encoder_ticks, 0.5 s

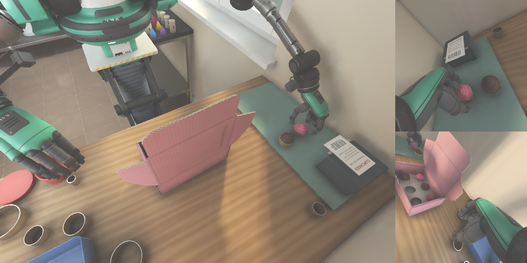R joints 42 60 -26 115 69 -69 6, 508 -222 1050, 11 6 -99, 84 53 13, 40, tips 15 19 124, 21 74 126, 4 74 125, -13 75 122, -28 77 109. L joints 91 54 -108 59 83 -36 34, 648 447 897, 3 -9 -100, -95 -30 0, 37, tips 15 -11 124, 15 -83 125, 6 -43 74, -9 -40 66, -22 -39 59. Torso joints 294. Base. Camera 807 -61 1397, -52 28 -81, 48 88 0
2531,2735,1748,3360,2838,1264,2118,40,15,19,124,21,74,126,4,74,125,-13,75,122,-28,77,109,3080,2661,817,2724,2997,1643,2430,37,15,-11,124,15,-83,125,6,-43,74,-9,-40,66,-22,-39,59,294,0,0,2048

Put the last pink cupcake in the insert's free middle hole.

2531,2736,1748,3361,2838,1265,2118,40,15,20,124,21,73,125,4,74,125,-13,75,122,-28,77,109,3068,2655,819,2714,2998,1653,2429,37,15,-10,124,15,-83,125,6,-43,74,-10,-40,65,-22,-39,59,294,0,0,2048
